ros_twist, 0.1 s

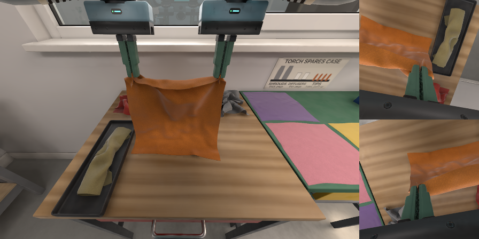R 540 -95 1036, -13 1 -99, 2 100 1, 3. L 546 111 1035, -14 1 -99, 1 100 1, 2. Base. Head 0 42. Camera 247 0 1149, 74 0 -67, 0 -100 0

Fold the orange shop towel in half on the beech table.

right_twist: {linear: {x: 0.084, y: -0.002, z: -0.067}, angular: {x: 0.00, y: 0.00, z: 0.00}}
right_gripper: {position: 0.006}
left_twist: {linear: {x: 0.072, y: -0.003, z: -0.067}, angular: {x: 0.00, y: 0.00, z: 0.00}}
left_gripper: {position: 0.000}
cmd_vel: {linear: {x: 0.000, y: 0.000}, angular: {z: 0.00}}
head: {pan: 0.00, tilt: 0.00}
